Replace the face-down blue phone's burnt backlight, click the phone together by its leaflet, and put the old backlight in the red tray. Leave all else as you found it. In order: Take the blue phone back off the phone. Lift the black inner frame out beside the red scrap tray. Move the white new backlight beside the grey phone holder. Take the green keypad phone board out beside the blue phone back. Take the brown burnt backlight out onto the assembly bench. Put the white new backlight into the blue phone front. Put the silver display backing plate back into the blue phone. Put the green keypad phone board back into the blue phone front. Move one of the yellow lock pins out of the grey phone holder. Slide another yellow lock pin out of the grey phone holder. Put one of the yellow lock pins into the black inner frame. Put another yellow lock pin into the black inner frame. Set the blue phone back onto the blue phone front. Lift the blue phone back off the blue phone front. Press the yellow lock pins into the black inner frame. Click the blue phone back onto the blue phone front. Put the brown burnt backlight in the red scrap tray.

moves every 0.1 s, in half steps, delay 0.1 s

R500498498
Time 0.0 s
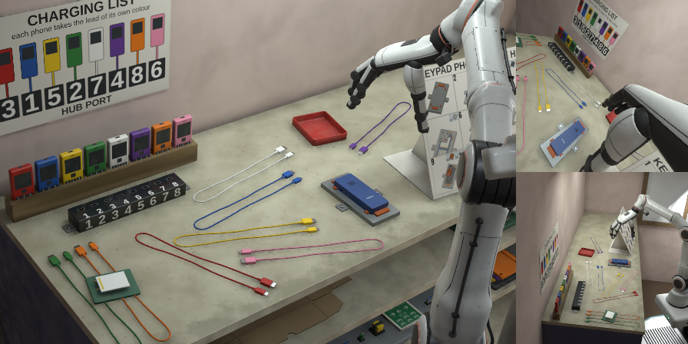C534 R593725646501600500415501552136t521485675i530648677m506649678r482650673l460647646e615685533

R500494498
R500486500e500486500
R500474500e500472500
R500462498e500462500
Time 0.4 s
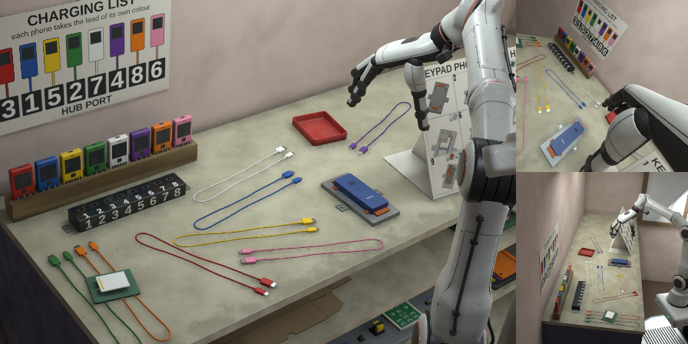C534 R593723646501600500415501552136t521485675i530648677m506649678r482650673l460647646e615684533

R500452498e500460502
R500446498e500458502
R500452498e500460502
R500460500e500460500
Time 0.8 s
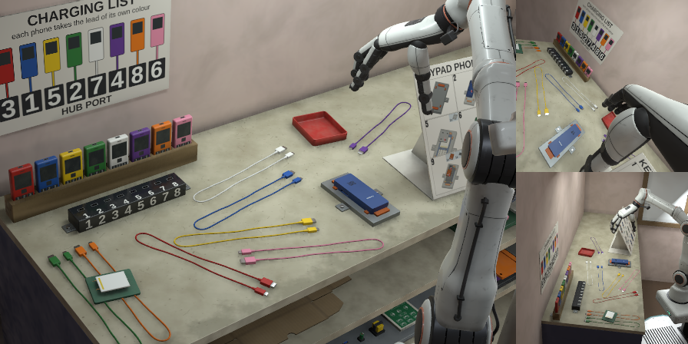C534 R593712646501600500415501552136t521485675i530648677m506649678r482650673l460647646e615675533

R500462500e500460500
R500460498e500460500
R500458498e500460500
R500460498e500460500
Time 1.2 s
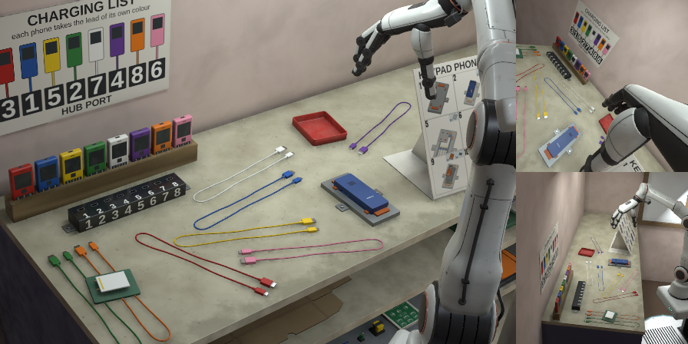C534 R593704646501600500415501552136t521485675i530648677m506649678r482650673l460647646e615666533

R500460500e500458500
R500458500e500458500
R500458498e500460500
R500458498e500460498
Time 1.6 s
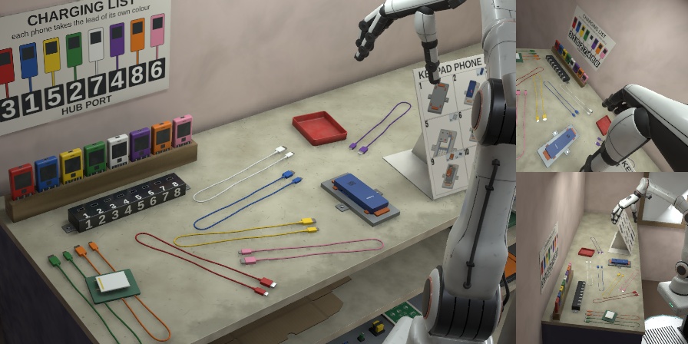C534 R593695646501600500415501552136t521485675i530648677m506649678r482650673l460647646e615657534

R500460498e500458498
R500468498e500458498
R500478498e500466496
hold
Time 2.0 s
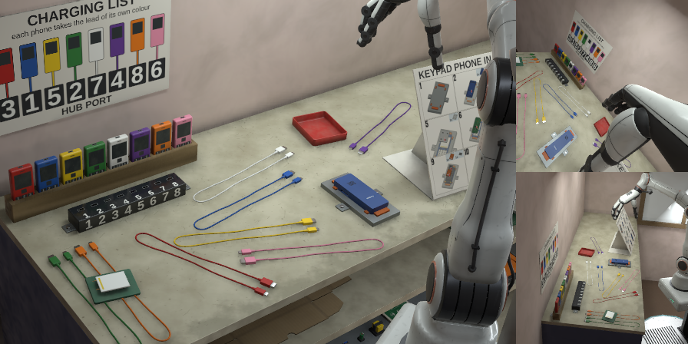C534 R593687646501600500415501552136t521485675i530648677m506649678r482650673l460647646e615648533

hold
hold
hold
hold
hold
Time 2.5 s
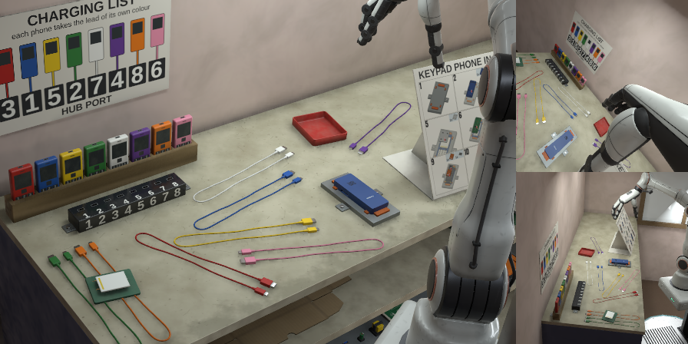C534 R593687646501600500415501552136t521485675i530648677m506649678r482650673l460647646e615646533

Ri501500500r500497501
Ri502500500m501500500r500465500l501486506
Ri503500500m502500500r501423476l505444506
Rm503500500r503420439l510414475
Rr503452432l509431438
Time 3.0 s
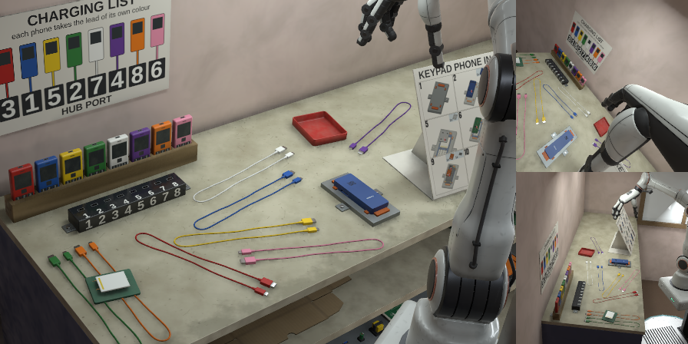C534 R593687646501600500415501552136t521484675i533648677m507649678r482585659l463604654e615646533

Rr502486455l505471442
Rr501498484l500498467
Rl501501493
R500498498500504500500t500503501i501494501m500497500r500501494l500501495
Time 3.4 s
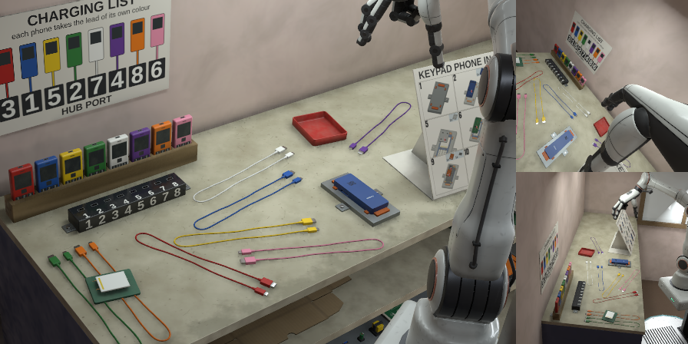C534 R593687646501600500415501552136t521484675i533648677m509649678r486556599l470555588e615646533

R500498494500516500500t500509501i501488501m500491500
R499498488500530500500t500511501i500486500m500488500
R501498486500536500500t500511500i500489500m500488500
R501498486502536500500t500511500i500489500m500488500
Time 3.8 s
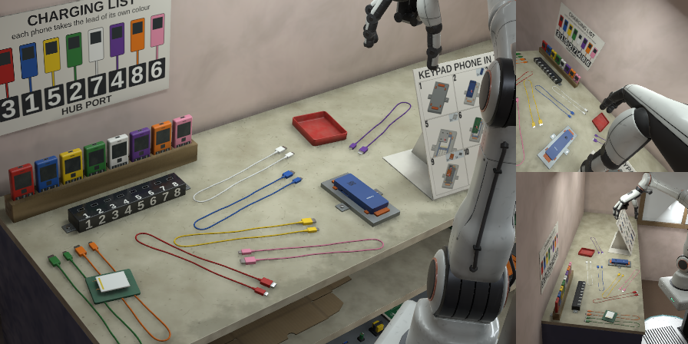C534 R593687644501600499424501565120t522495677i534633678m509638678r486557594l469555585e614646528

R501500488502536500500t500512500i500487500m500488500
R501500488502534500500t500513500i500488500m500488500
R501498488502534500500t500512500i500488500m500488500
R501498488502536500500t500511500i500488500m500488500
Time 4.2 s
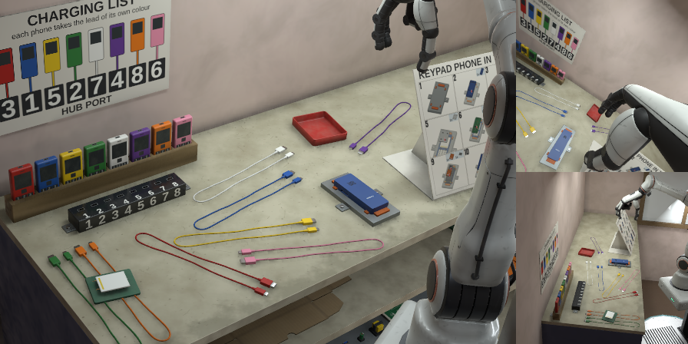C534 R594687642500600500444500583089t521510677i534618678m509623678r486557594l469555585e614646518

R501498488500536500500t500510500i500495500m500488500
R501500488500534498500t500509500i500496500m500495500
R501500486500536498500t500503500m500496500
R501500484500534498500t500503500
